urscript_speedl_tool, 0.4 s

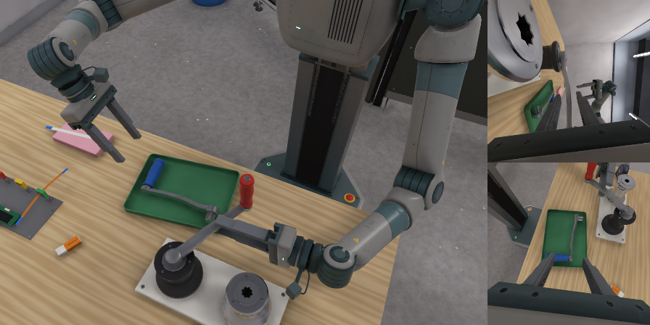R -290 722 603, 41 90 -15, -34 0 -94, 70. L -47 765 404, -92 6 39, -9 -99 -7, 39. Camera 905, 0 80 61, 100 0 0

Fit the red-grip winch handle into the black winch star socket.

speedl(in_tool([0.000, 0.000, 0.000, 0.00, 0.00, 0.00]), a=5) # right
rq_move(116) # right
speedl(in_tool([-0.008, 0.079, -0.142, 0.00, 0.00, -0.01]), a=5) # left
rq_move(128) # left
